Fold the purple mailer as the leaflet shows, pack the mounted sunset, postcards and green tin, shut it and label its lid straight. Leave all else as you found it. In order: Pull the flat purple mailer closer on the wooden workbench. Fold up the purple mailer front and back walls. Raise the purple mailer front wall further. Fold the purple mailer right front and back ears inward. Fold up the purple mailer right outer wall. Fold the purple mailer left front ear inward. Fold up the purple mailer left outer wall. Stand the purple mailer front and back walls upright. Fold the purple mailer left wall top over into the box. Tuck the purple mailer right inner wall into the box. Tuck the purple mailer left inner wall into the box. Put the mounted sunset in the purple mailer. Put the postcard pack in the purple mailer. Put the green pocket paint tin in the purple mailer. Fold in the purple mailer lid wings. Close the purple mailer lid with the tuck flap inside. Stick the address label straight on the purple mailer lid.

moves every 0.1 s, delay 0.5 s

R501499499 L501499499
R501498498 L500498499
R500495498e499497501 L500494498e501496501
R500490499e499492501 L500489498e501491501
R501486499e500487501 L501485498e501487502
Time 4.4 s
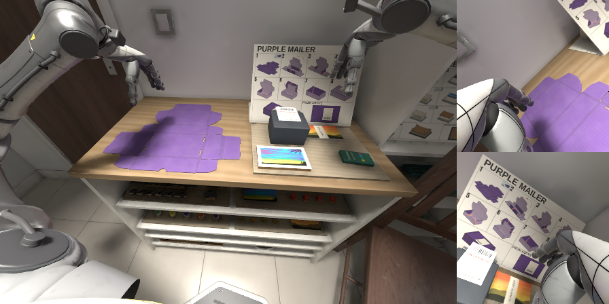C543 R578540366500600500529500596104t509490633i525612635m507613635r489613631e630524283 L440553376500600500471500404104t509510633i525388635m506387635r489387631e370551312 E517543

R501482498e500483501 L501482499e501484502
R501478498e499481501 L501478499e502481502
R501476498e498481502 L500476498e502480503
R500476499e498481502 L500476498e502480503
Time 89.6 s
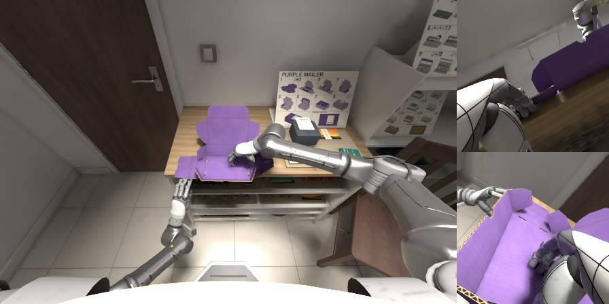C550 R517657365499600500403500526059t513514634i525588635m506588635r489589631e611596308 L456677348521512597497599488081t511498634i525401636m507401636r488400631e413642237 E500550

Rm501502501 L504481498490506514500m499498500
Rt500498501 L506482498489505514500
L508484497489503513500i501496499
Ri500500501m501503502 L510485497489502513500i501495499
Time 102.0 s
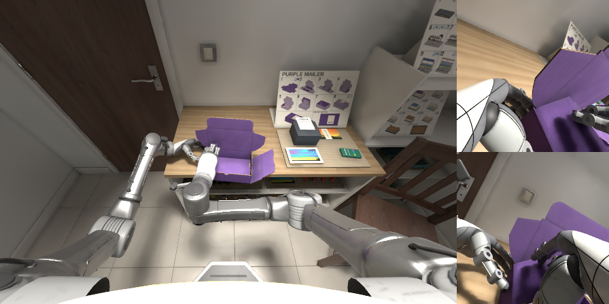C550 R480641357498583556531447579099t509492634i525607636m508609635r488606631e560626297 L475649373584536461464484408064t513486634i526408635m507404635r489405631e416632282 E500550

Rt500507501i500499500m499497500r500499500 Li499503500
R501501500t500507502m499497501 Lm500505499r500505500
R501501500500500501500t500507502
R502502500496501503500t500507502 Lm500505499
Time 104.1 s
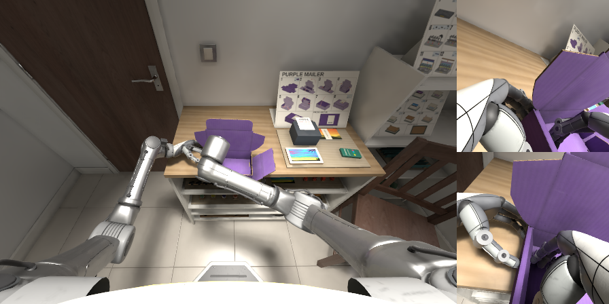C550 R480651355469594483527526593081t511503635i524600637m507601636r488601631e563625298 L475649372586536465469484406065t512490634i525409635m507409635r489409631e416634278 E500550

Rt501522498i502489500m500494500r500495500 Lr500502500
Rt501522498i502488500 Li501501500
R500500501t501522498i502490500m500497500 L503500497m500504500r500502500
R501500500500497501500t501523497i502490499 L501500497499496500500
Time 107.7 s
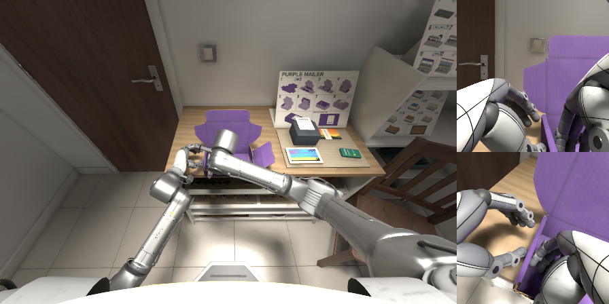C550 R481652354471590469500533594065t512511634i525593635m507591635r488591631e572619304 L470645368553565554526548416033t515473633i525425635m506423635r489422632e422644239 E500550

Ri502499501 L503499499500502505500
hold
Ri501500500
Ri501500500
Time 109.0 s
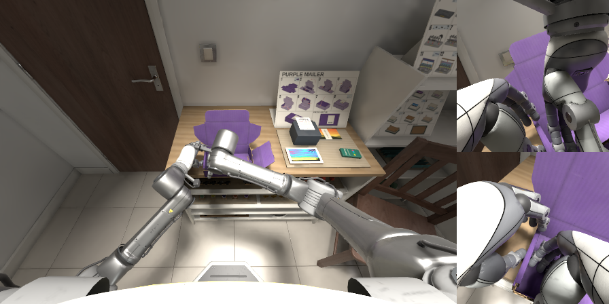C550 R481652354471590468500533594064t512511634i525591635m507591635r488591631e572619304 L473644367530579554493558419036t514475634i525424635m506422635r489424631e411641248 E500550

R499499500i503498500 L502515501i502490504
R501499500 L503516502t494530509i502489504
R503499500 L503515502t493536510i501493501
R505499500i503497500 L503514502t492544512i500499500
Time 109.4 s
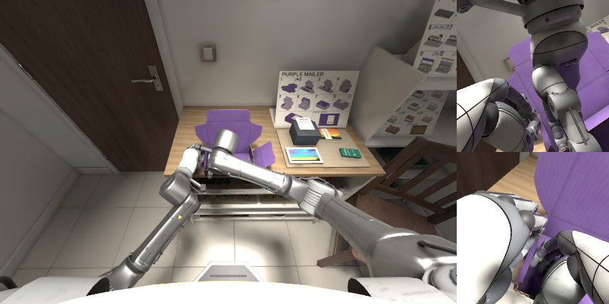C550 R481652354471590468500533594064t512511634i524591635m507591635r488591631e572619304 L473645366519577561492563423000t521443624i524435632m506435632r489427631e419644243 E500550

Ri502497500 L503515502t491550512i499502499
L502511502t498513502i499510499
L501510501t502491499i499514498
R501499500i500499500 L500510501t503485499i499516498
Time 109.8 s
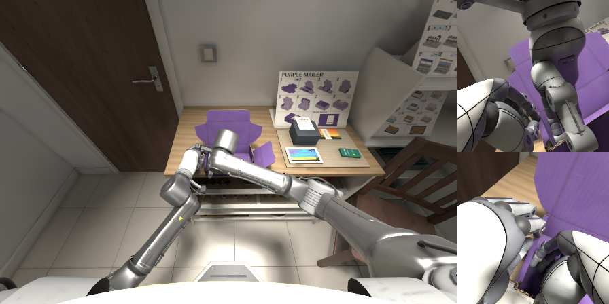C549 R482652355471591469500533594064t512511634i524592636m507591635r488591631e572619305 L473646367519576562493564424001t520443624i525425636m506427636r489426631e420644242 E500550

Ri499499500 Lt502490499i499519498
Ri499500500 Li498522497
Ri499501500 Lt500498500i498524496
R500500500 L501509501t500499500i498526496
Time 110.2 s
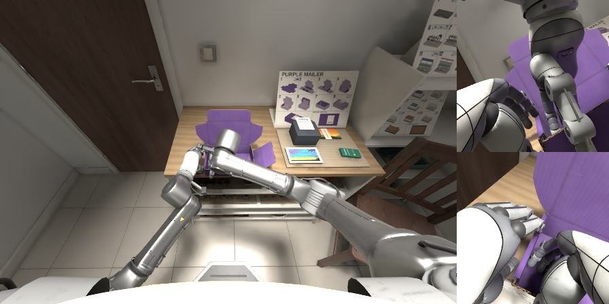C550 R482652355471590468500533594063t512511634i527590635m507591635r488591631e573619304 L473648366520576563493565424051t512488636i525415636m506427636r489426631e421644241 E500550

Ri499501500 L501505501i498528495
L501500500i497529494
L502497500i497529493
L502495499i497526492
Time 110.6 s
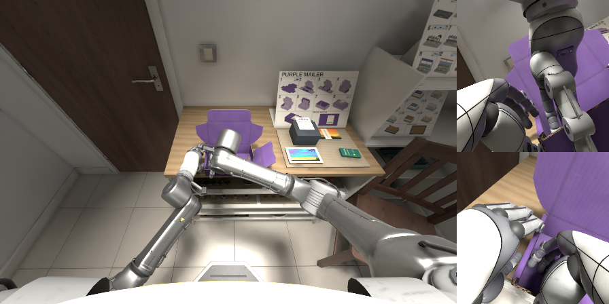C550 R483652355471590468499533594063t512511634i526589635m507591635r488591631e574619304 L473648367520575563493565424036t515473634i526415637m506427636r489426631e422645241 E500550

L501498498
L500501498i498514494
Li499508497
Li499506497
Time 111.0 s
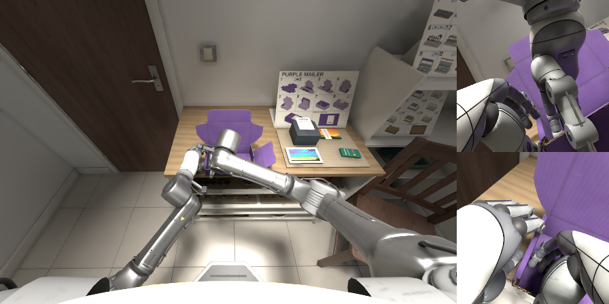C550 R483652355471590468499533594063t512511634i525590635m507591635r488591631e573619304 L474647367520575563493565424032t515472634i526421637m506427636r489426631e422644241 E500550

Li500504498
L499502499t500500499i500501499m500499500r500499500
Rt500501500 L499501500i500501500r500500501
L499499500t500502500i500497501m500498500r500498500
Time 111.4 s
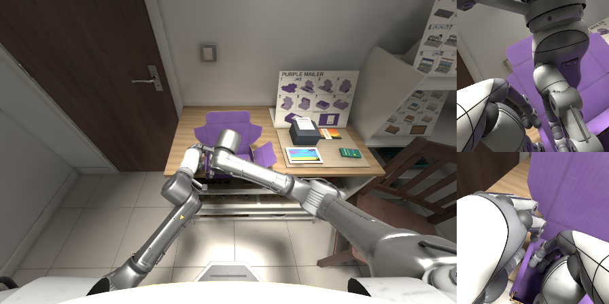C550 R483652354471590468499533594063t512511634i525590635m507591635r488591631e573619304 L474644366519576562493564423024t515473635i524437633m506427636r489426631e420644243 E500550

L499498499t500501500i500495501r500499500
L500498499t500503501i500491502m500498500r500498500
L500497500t500502500i500491502
Li501493502
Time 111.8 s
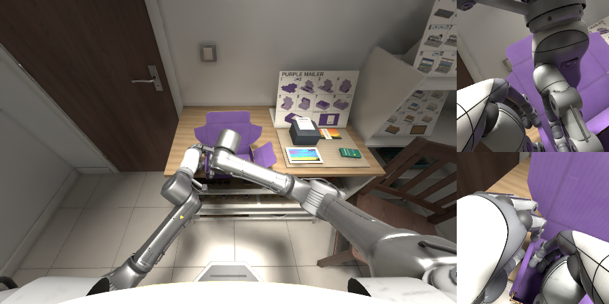C550 R483652354471590468499533594063t512511634i525590635m507591635r488591631e573619304 L474644366519577561493563423025t515472634i524436633m506426636r489425631e420644243 E500550

L500498499i501496501
hold
hold
hold
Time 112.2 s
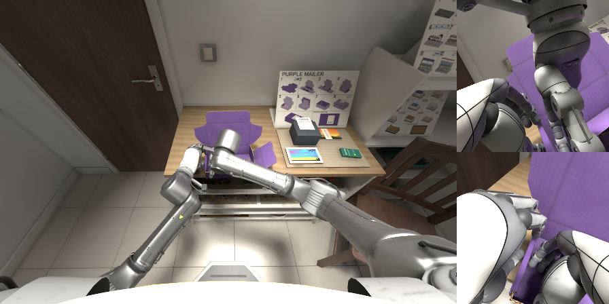C550 R483652354471590468499533594063t512511634i525590635m507591635r488591631e574619304 L474644366519577561492563423032t514474634i524429634m507424636r489424631e419644243 E500550

hold
L501499498
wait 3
R514481501502497501500
R527465503505494503500t500499500i500501500 L501500499499500500500
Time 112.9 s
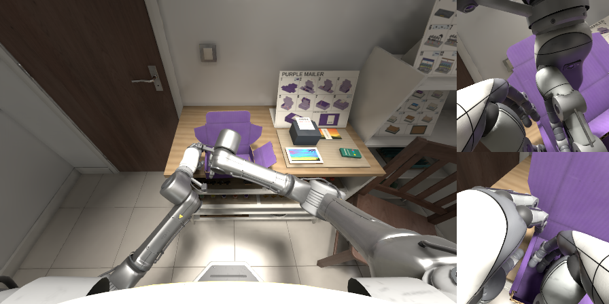C550 R483652354471590468499533594063t512511634i525590635m507591635r488591631e574619304 L474644366519577561492563423035t514475634i525424636m507424636r489423631e419644244 E500550

R531463504507491505500 L502500499
R530469505509488506500t500500499e540487499 L502500499499499500500
R530475503510487506500t500501500
R530481500510486507500t500502500i500499500m500499500r500499500 L500500499
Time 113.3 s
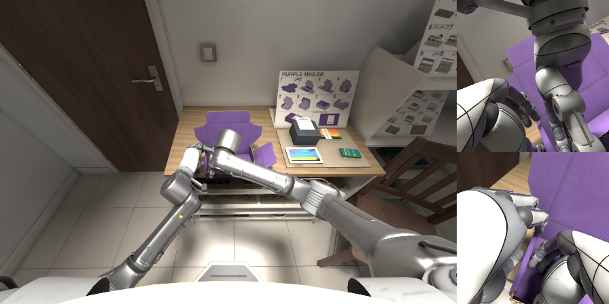C550 R483651354471590468499533594063t512511634i525590635m507591635r488591631e574619304 L474644366519577561492563423035t514475634i525424636m507424636r489423631e419644243 E500550

R530486497510486507500t500505500i500497500 L500501499499499500500
R531490494511487507500t500502500i500499500
R531492493511487507500t500504500i500498500m500499500r500499500 L500500499
R531493492510486507500t501511500i500494500m500496500r500498500 L500500499499500500500
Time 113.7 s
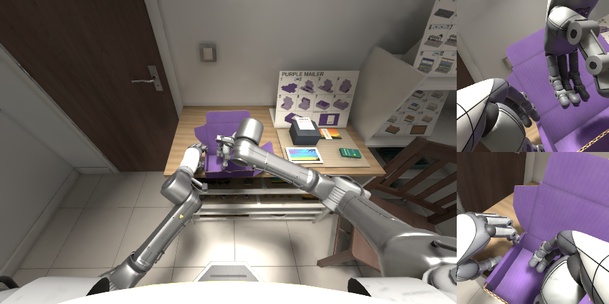C550 R496636357469592475482520596064t512511634i525591635m507591635r488591631e588615304 L474644366519578560493562422035t514475634i525424636m507424636r489423631e419644244 E500550

R530493492510486507500t500500501i500498500m500497500
R531494492510487507500t500505500i500497500r500497500 L500500500499499500500
R531495493510487507500t499495500i500501500m500499500r500498500 L500501500e499499504
R532497494510486507500 L500501499e498499504
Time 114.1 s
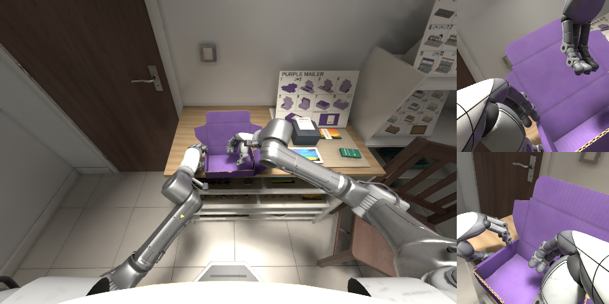C550 R509631356464592484462501592059t513514634i525589635m507590635r488590631e606612296 L474644366518579559494561421035t514475634i525424636m507424636r489423631e420644244 E500550

R532498497509486507500 L500501499499500500500e500500502
R534500500509486507500t500499500 L500500499499499500500e502500502
R535502503510487507500 L500500499499499500500e502500502
R535504505510487507500e513484491
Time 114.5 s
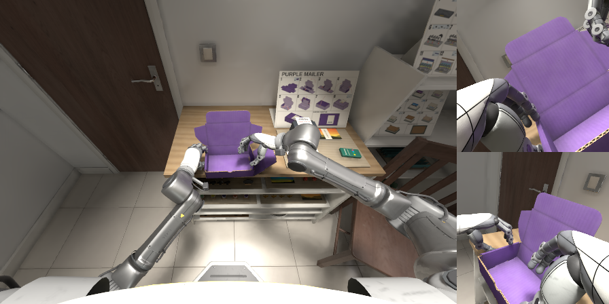C550 R522628353458590490444482581051t513519634i525585636m507587635r488587631e623607284 L474645366518580558495560420035t514475634i525424636m507424636r489423631e420644245 E500550

R535503505510487507500e502505490 L499500500
R533502505510486507500 L499501500499499500500
R531505506510486507500
R529509508509486507500 Li499501499
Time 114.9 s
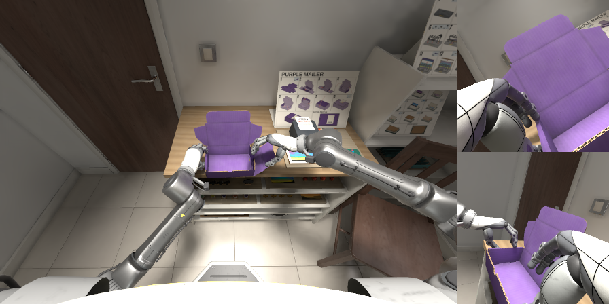C550 R537628352450587495431464563054t513516634i525586636m507586635r488587631e638593276 L474646366517580557495559419035t514475634i525424636m507424636r489423631e419644245 E500550

R525515512509485506500 L499502500499500500500
R519519517510485506500
R514524521510485506500 L499502500499499500500t500500501
R510528522509486506500 L499503500498499500500
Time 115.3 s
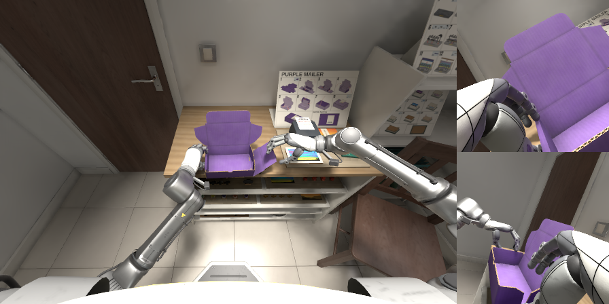C550 R552629355442582499425448542054t513516634i525586636m507586635r488587631e640592271 L474646366517581556496558418036t514475634i525423636m507424636r489423631e420644246 E500550

R499531519508488505500 Li499502500
R489531514507490504500 Li499503500
R489520507504494501500 L499504500499499500500
R494507501501497499500
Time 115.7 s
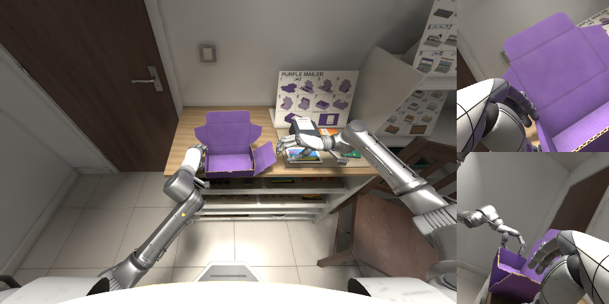C550 R562636362435576499425436516054t513516634i525586636m507586635r488587631e632602276 L474646366517581556496557418036t514475634i525422635m507424636r489423631e419644246 E500550

Li500504501
Lt500500499
Li500505500
hold
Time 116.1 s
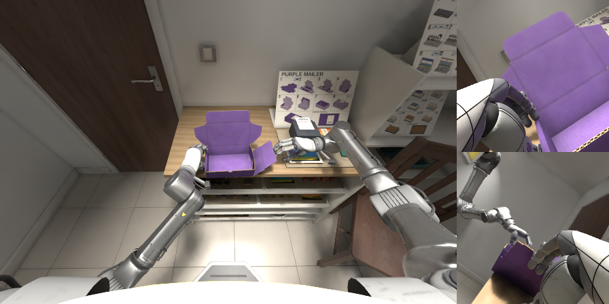C550 R562649369428570497430428497054t513516634i525586636m507586635r488587631e616607292 L474646366517582555496556418036t514475635i525422635m507424636r489423631e420644246 E500550

R498499500 Li499505499
R497498499 Li499505499
L499504500498500500500i499506499
R499499499
hold
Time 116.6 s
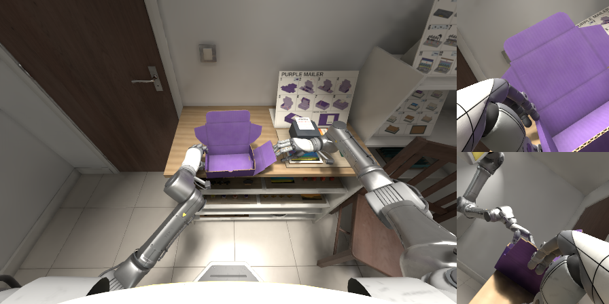C550 R562649369429571496429429495054t513516634i525586636m507586635r488587631e614607294 L474646366516582556497557418036t514475634i525422636m507424636r489423631e421644246 E500550

hold
R491491500 Li499507499
R482484501e504497500
R479482500500501499500e505497499 L499504500
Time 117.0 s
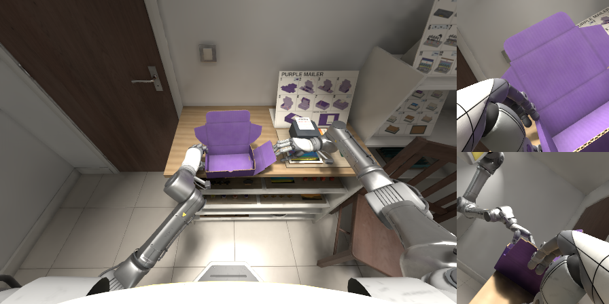C550 R561649369430571496429429495054t513516634i525586636m507586635r488587631e614607294 L474646366517582555497556417036t514475634i525422636m507424636r489423631e420644246 E500550

R478483499500501498500
R477484498500500497500 Li499508499
R476486498500500497500
R475488498501500498500
R474491497501500497500 Li500508498
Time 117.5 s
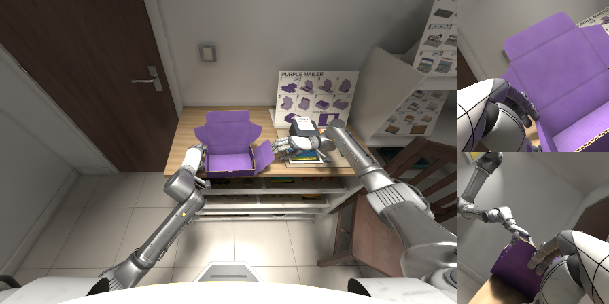C550 R557646369430571496429429495054t513516634i525586636m507586635r488587631e615607294 L474646366517582555497556417036t514475634i525422636m507424636r489423631e420644246 E500550

R473493497500500495500 Lt500499501
R472496498501500493500e498495507
R472498498501500491500 Li499509498
R473501497501500489500 Lt500499500
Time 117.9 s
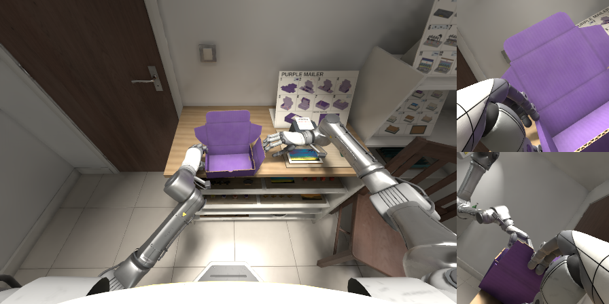C550 R548640369433574496426433496054t513516634i525586636m507586635r488587631e616606293 L474646366517582555497556417036t514475634i525423636m507424636r489423631e420644247 E500550

R476507497501500487500
R481513498502500486500 Lt500499499
R485515498502500484500i501503500
R488512499501501483500t500501500i501500500m500499501r500498500
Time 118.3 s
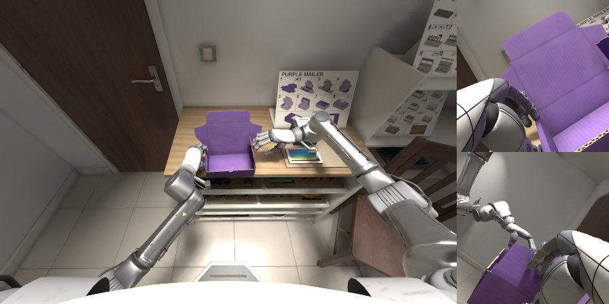C550 R536637369439579496421439495053t513516634i525585635m507586635r488587631e616606294 L474646366517582555497556417036t514475635i525423635m507424636r489423631e421644246 E500550

R492509499501501482500t500504500i500497500m500500501 Li499510499
R495507499502500481500t501512498i499492499m500498500r500497500
R496507499502500481500t502525495i499486498m500494499
R497507499501500482500t503532491i499483496m500491498r500495500 Li498510498
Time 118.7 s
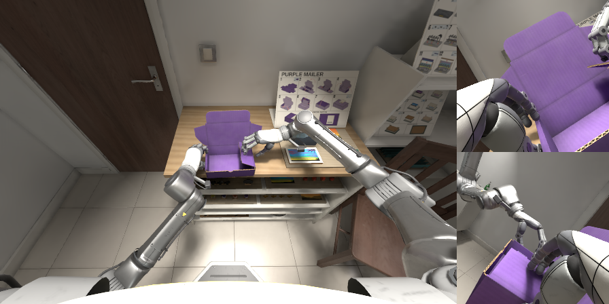C550 R527641368455589497411455494053t513516634i525585635m507586635r488587631e614603299 L474646366516582555497556417035t514475635i525423635m507424636r489423631e421644247 E500550

R497507499501500485500t504540486i498479495m500489497 Lt500501500
R497507499501500487500t503536487
R497506498501499490500t501528490i499491498
R496506498501499493500t502529489i499488497m500494500r500496500e493495508 Lt500499500i500509498
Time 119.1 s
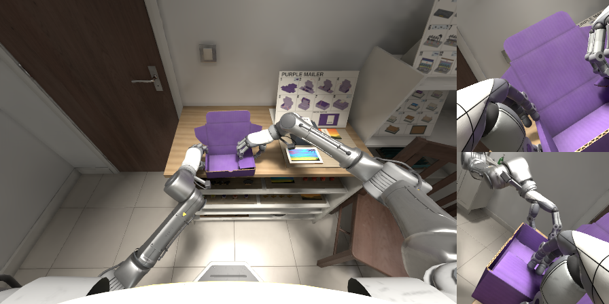C550 R525646368480598499402480494048t513519634i525583635m507584635r488585631e612597305 L474646366517582555497556417035t514474634i525423636m507424636r489423631e421644247 E500550

R496506498500500495500t502525491i500490497r500493500
R497506498500500495500t502528489i500490497
R497505498500499496500t502525490i500493498
R497505498500499497500t503530487i499487496m500494499r500497500
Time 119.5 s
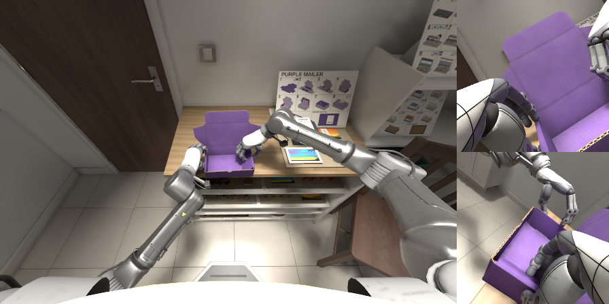C550 R526649368504600500400504495020t516534631i523567632m507573632r488580631e609593310 L474646366516582555497556418036t514476634i524424636m507424636r489423631e420644247 E500550

R498505498499500498500t503531486r500494500 Lt500498500
R500505498499500498500t503532485i498486495m500495499
R500505498500499497500t504533484i498486495
R499504498500499497500t504534483i498484493m499494498r500496500
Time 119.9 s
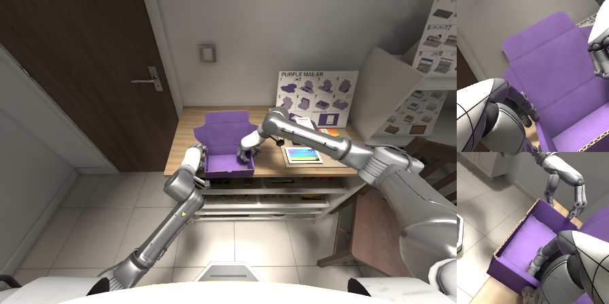C550 R527650369514599501401514495011t517538631i524563632m507568632r488574631e607591313 L474646367516582555497556417036t514476634i525424635m507424636r489423631e420644247 E500550

R500504498500500497500t504534483i498483493
R501504498t504534482i498482492r500496500
R501503498499499499500t504534482m500493498r500498500
R501503498499499499500t503533482i497481492 Li499509498
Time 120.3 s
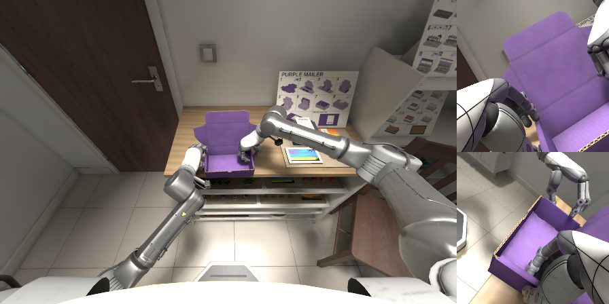C550 R528650369519598501402519495005t517541631i524561632m507563632r489568631e607590314 L474646367516582555497556417035t514475634i525424635m507424636r489423631e420644247 E500550

Rt504534482
R501502497t503533483i495482492
Rt503531484m500494497
R501502498t503530485i498483492r500494498
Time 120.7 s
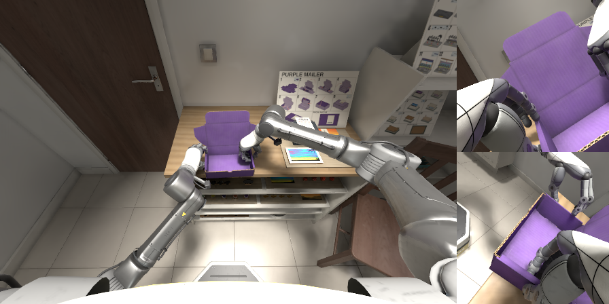C550 R529650369522597502403522495004t517542631i525562633m506563632r489564631e607589314 L474646367516582555497556417035t514475634i525424635m507424636r489423631e421644247 E500550

Rt502528486i499483493 Li500508498
Rt502528487m500495498r500495498
Rt502528487i498484494r500498499
R502504498t502527487 L501500499
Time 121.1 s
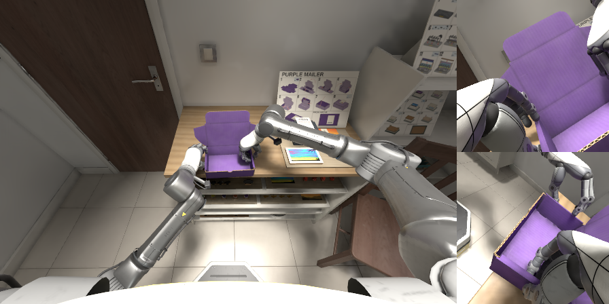C550 R529650369523597502403523495004t517542631i524562633m506563633r489564631e607589315 L474646366516582555497556417035t514475634i525424635m507424636r489423631e421644247 E500550

R502506498500500502500t502527487i498485494 L500492499
R501508498t502526488r500497499 L500485499i499507499
R501510497499500502500t501525488i497486494m499496498 L500482498i499501500
R501513497499500503500t502526488i498488495m499497499r500496499 L499483496i500494502
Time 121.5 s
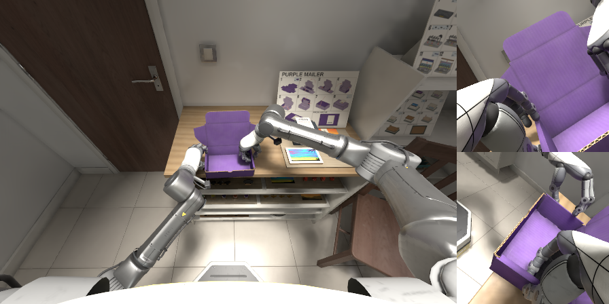C550 R529650368523597502403523494005t517542632i524562633m507563633r488562631e607589314 L474646366516582555497556417035t514475634i525424635m507424636r489423631e421644247 E500550

R501514498t503527487i498488495 L499483494i500493502
R502515498499500502500t503531485i498486495m500496499 L500484491
R501515498499500503500t504533483i498485494r500498499 L501485489
R501516498t504535481i498484493m500495498 L501486489t500501500i500499500
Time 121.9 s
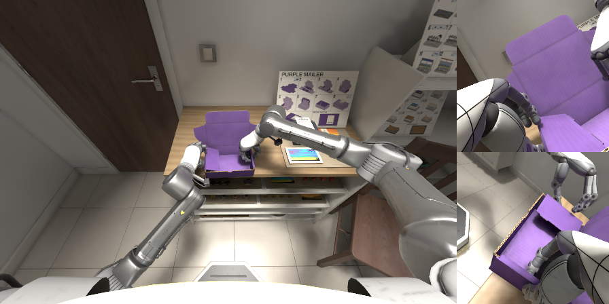C550 R528650369520598502402520495004t517541632i524561633m506562632r488562631e607589314 L474641366516582554497555417031t514475634i524431634m507424636r489423631e419643249 E500550

R501516497499500502500t504536481 L501486489t500499500i500501500m500501500r500501500e497500501
R501517502t504536480r500497499 L514490495497499498500e510502511
R501516510t504536480 L534495505493498496500t500499500e529503527
R501512516499501501500t504536480 L549497510490497495500t500498500i500502500m500501500r500502500e530498544
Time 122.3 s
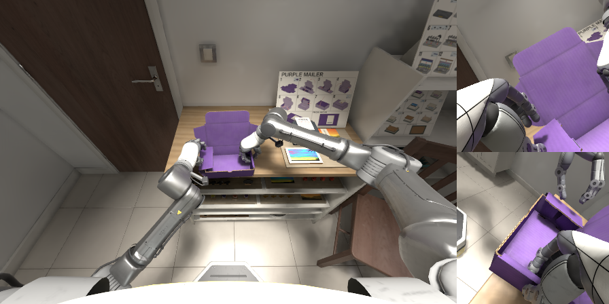C550 R528652369517599502402517495004t517541632i524560633m506561632r488561631e607591313 L474635363516582554497555417034t515474634i524425636m507424636r489423631e418643250 E500550

R502510519t504536481 L553497511489497495500t501492499i500505499m500503499r500503500e521490554
R502510519500502500500t504535481r501496499 L552498511489497495500t500499500i500502500m500501500e516485556
R502510519t504535481 L551500511490498495500t501491498i500506499m500504499e516481554
R502510518500502500500t504535481 L550506511493499496500t500502500i500499500m500501500e513479550
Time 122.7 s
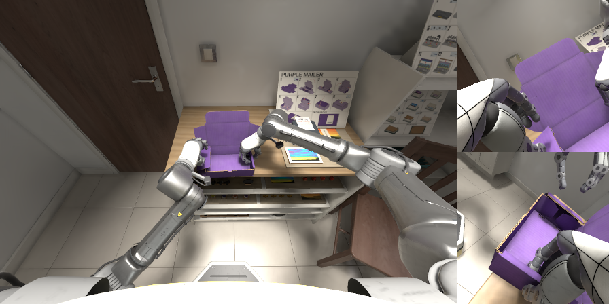C549 R528654370514599501401515495003t517540632i525559632m506561631r488561630e608592313 L479629360518584552499553415032t515473634i524425636m507424636r489424631e420643252 E500550

R502510518499502500500t504535481 L548513512496499498500e510478545
R502510519499502499500t504535481 L542522513t499505501e513484532
R502510519500502499500t504535481 L536529512499500499500e519493514
R502510513t504535481 L524524507
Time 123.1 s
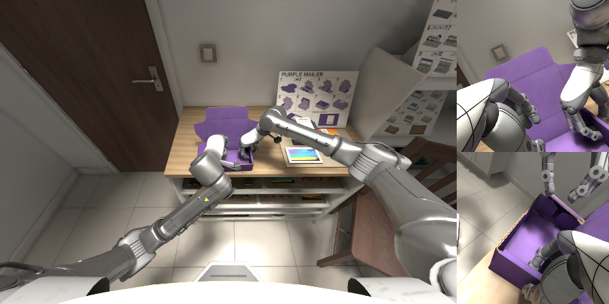C550 R528654378513599501401514497003t517541632i525560632m506561632r489561630e603591316 L502629364522589539507539408026t515469634i524429635m507426635r489427631e431640272 E500550

Rt504535481 L510510503
Rt504535481 L502502500
Rt504535481r500496499
Rt504535481 L499501500
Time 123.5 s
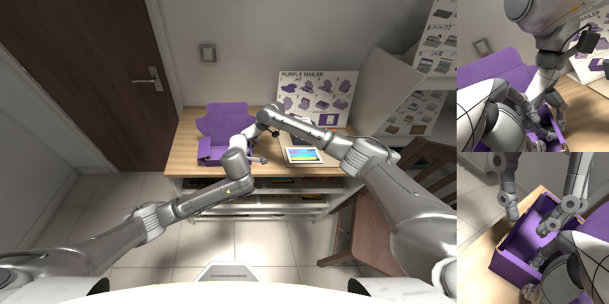C550 R528653386514599500401514499003t517541632i525560632m506561632r489561631e596589320 L523638369523591535510533406027t515471634i524428635m507428635r489427631e440631291 E500550

Rt504535481
Rt504535481r500497499
Rt504535481 L499501502
Rt504535481 L498501502
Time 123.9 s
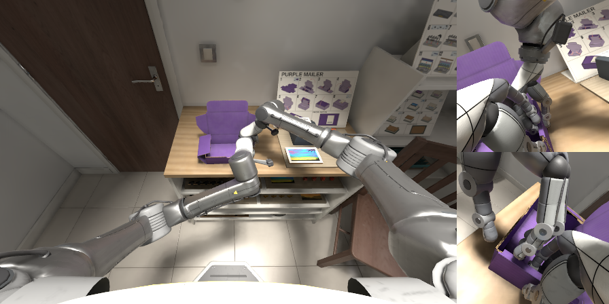C550 R528654388514599501401514500004t517541632i525560632m506561632r489561631e595589321 L526641370524591535510533406027t515471634i524428635m507428635r489427631e441631291 E500550

Rt504535481
Rt504535481
Rt504535481
Rt504535481 L500501500
